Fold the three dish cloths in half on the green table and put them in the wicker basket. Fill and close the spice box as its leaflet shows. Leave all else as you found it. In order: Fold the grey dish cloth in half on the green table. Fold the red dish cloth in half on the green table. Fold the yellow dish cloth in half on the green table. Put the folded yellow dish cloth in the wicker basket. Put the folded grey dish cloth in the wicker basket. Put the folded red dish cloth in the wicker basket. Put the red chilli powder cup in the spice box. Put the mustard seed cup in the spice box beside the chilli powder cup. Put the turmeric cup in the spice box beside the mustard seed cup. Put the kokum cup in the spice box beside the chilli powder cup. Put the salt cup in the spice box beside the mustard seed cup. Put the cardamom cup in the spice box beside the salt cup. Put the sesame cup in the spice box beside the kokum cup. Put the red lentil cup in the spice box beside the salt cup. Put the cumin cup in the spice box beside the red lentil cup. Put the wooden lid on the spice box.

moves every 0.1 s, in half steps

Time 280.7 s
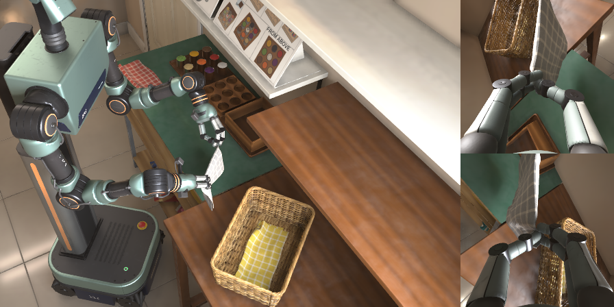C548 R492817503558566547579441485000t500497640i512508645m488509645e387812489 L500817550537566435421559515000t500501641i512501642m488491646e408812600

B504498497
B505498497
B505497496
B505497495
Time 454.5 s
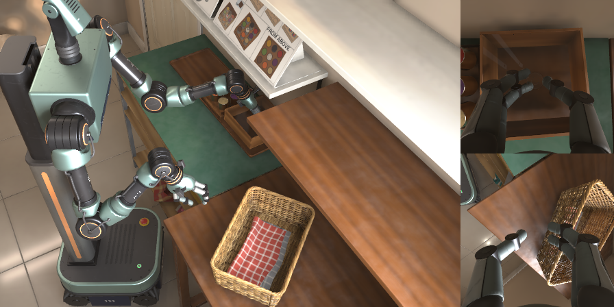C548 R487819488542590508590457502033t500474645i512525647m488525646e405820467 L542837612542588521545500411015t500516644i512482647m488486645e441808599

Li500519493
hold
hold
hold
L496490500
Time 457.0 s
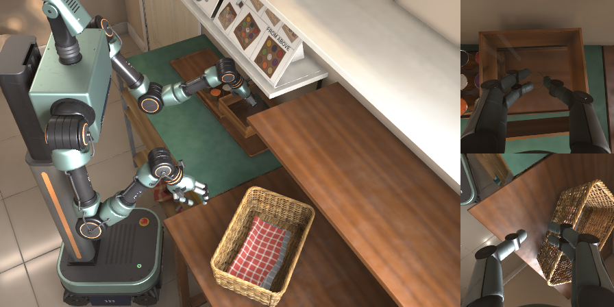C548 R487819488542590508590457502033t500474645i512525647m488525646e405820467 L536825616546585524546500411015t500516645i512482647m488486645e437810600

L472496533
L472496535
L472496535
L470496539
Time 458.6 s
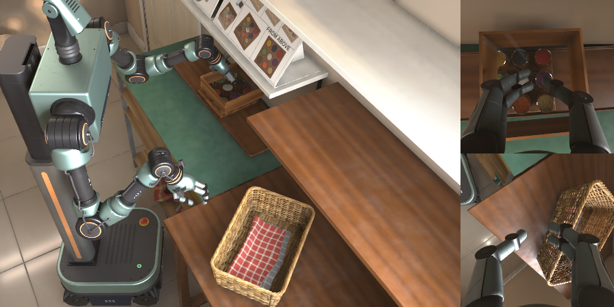C548 R487819489542590508590457502033t500474645i512525647m488525646e405820467 L515826650547585523545500411015t500516645i512482647m488487645e416810644

L483496530
L485496529
L485494525
L486494521
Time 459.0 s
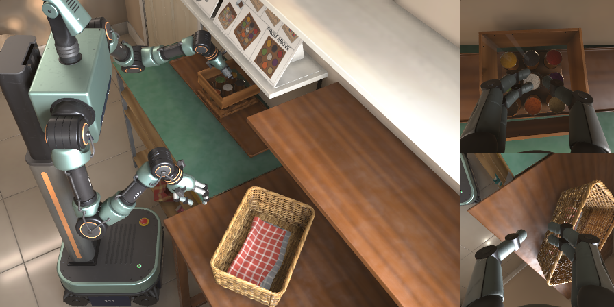C548 R487819489542590508590457502033t500474645i512525647m488525646e405820467 L512826658547585523545500411015t500516645i512482647m488486645e411806654

L491496511
hold
L498496498
Li500520492m500511495
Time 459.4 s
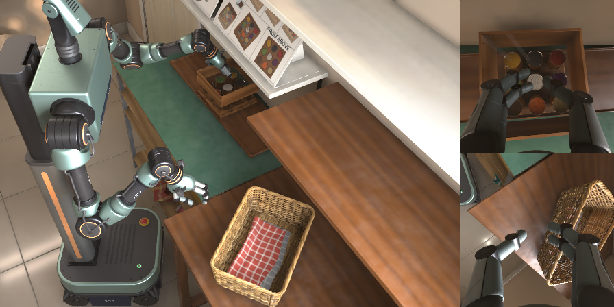C548 R487819489542590508590457502033t500474645i512525647m488525646e405820467 L511826659547585523545499411015t500516645i512482647m488487645e410805656

hold
hold
L498496496
L499500494500500498500
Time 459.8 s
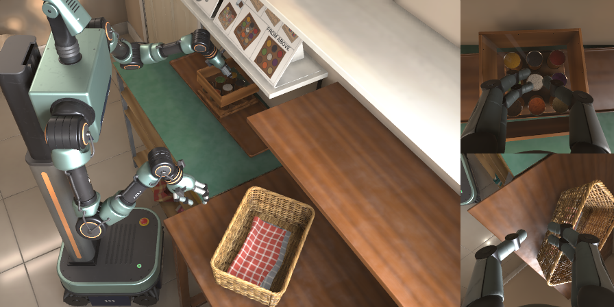C548 R487819489542590508590457502033t500474645i512525647m488525646e405820467 L511826659547585523545500411015t500517645i512482647m488487645e410805656

L498504496
L498508498
L498512498
L496516498
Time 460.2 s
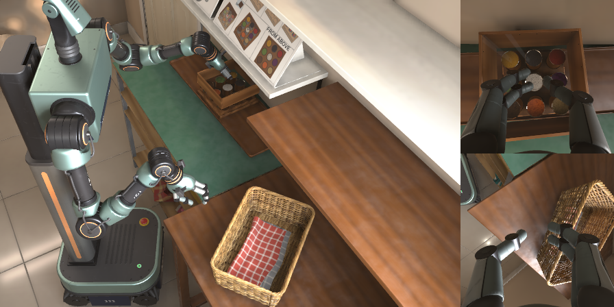C548 R487819489542590508590457502033t500474645i512525647m488525646e405820467 L511828658547585523545499411015t500517645i512482647m488487645e410806654

L498516500
L498514500
L496512498
L496510498
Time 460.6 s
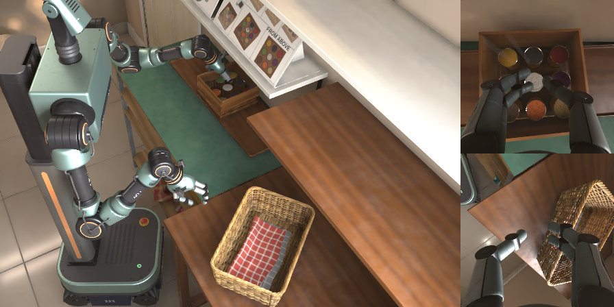C548 R487819489542590508590457502033t500474645i512525647m488525646e405820467 L511832659547585523545499411015t500517645i512482647m488487645e408807653

L498506498
hold
L498498500
hold
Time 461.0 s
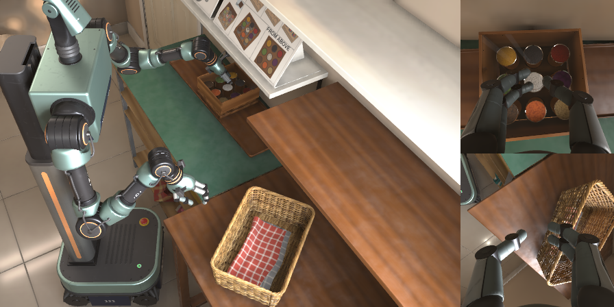C548 R487819489542590508590457502033t500474645i512525647m488525646e405820467 L511834658547585523545499411015t500517645i512482647m488487645e408808652

hold
L496494498
hold
hold
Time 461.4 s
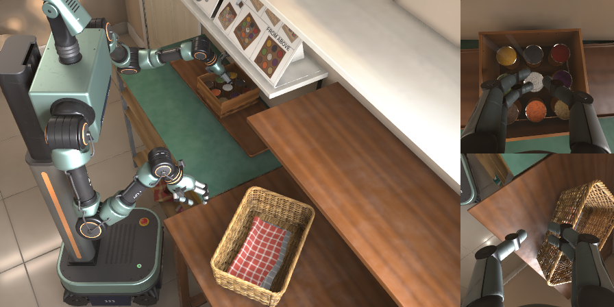C548 R487819489542590508590457502033t500474645i512525647m488525646e405820467 L511834658547585523545499411015t500517645i512482647m488487645e408808652

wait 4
L498494498
hold
hold
hold
L496498498500502500500
L496500498
L496502500
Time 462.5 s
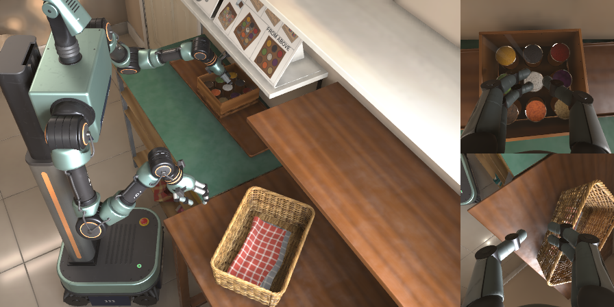C548 R487819489542590508590457502033t500474645i512525647m488525646e405820467 L511834658547585523544499410015t500517645i512482647m488487645e408808652

L496504500
L498504498
L498506498
L498506498
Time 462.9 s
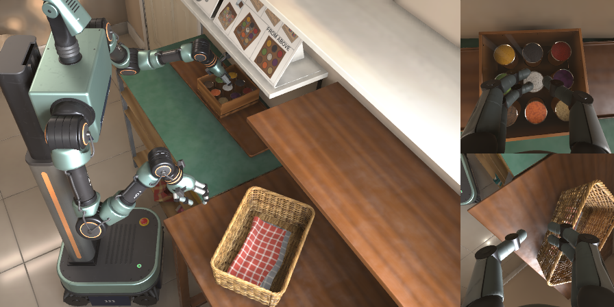C548 R487819489542590508590457502033t500474645i512525647m488525646e405820467 L511837658547585523544499410015t500517645i512482647m488487645e407808652

L496506500
L496506500
L496506498
L498504498
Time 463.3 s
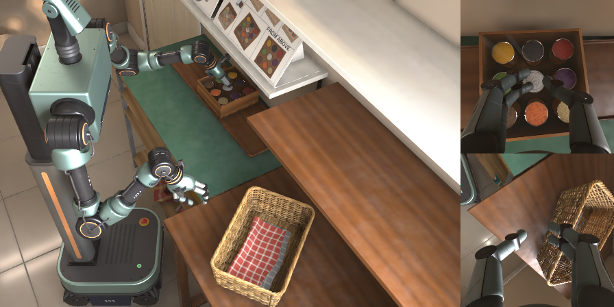C548 R487819489542590508590457502033t500474645i512525647m488525646e405820467 L511839658547585523544499410015t500517645i512482647m488487645e406809651

L498502498
hold
L498502500
L498502500
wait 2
L498500500t500491497i500510496m500505498
L498498500t500499500i500501500m500501500
Lt500502500i500499500m500499500
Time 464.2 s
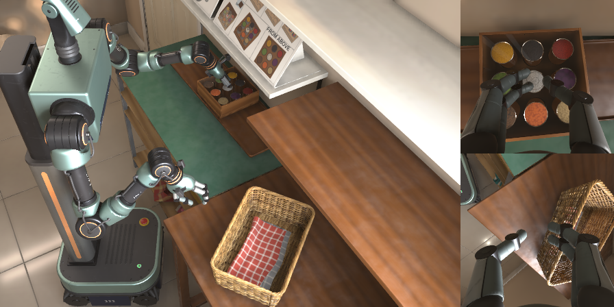C548 R487819488542590508590457502033t500474645i512525647m488525646e405820467 L511839658547585523544499410016t500517645i512481647m488487645e407809651

Lt500503500i500498500m500497500
L498498500t500503500i500496500m500496500
Lt500508500i500492500m500490501
Lt500512500i500487499m500481501
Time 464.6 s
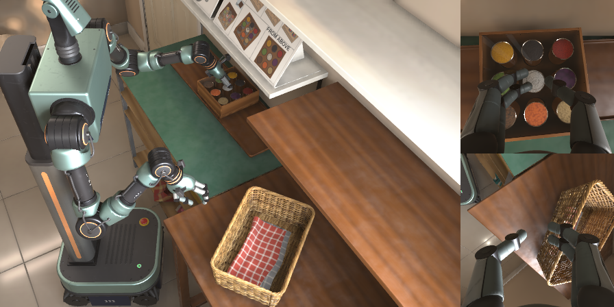C548 R487819489542590508590457502033t500474645i512525647m488525646e405820467 L511839658547585523544499410022t500521645i512478647m488485644e407809651

Lt500511500i500491499m500479501
Lm500481501
Li500499500m500486501
hold
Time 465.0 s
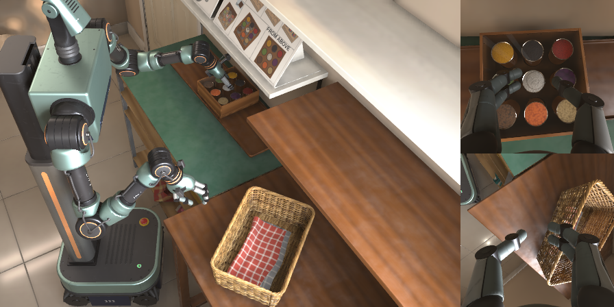C548 R487819488542590508590457502033t500474645i512525647m488525646e405820467 L511839658547585523544499410048t500532645i512468646m488465646e407809651

Lm500494501
Lm500497501
L496498500m500499501
L492486497m500501501
L485470494m500503501
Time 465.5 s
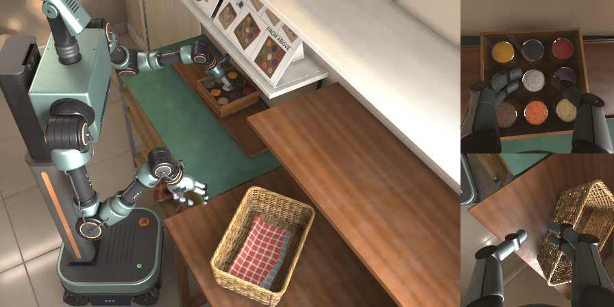C548 R487819488542590508590457502033t500474645i512525647m488525646e405820467 L511838658547585523544500410051t500533645i512468646m488460647e406809651

L477460489m500506500
L471458487m500506500
L466462484498500502500
L458470483497500506500
